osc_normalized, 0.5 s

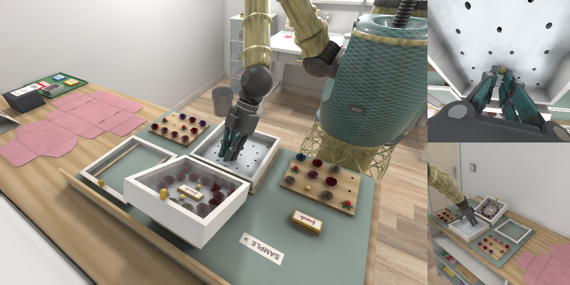R 730 -223 57, 41 -8 -91, 19 98 0, 13. Base. Camera 1130 94 528, -56 -53 -64, -67 74 -4

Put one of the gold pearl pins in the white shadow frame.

[0.001, -0.003, -0.005, -0.004, -0.002, 0.000, 0.65, 0.000, 0.000, 0.000]
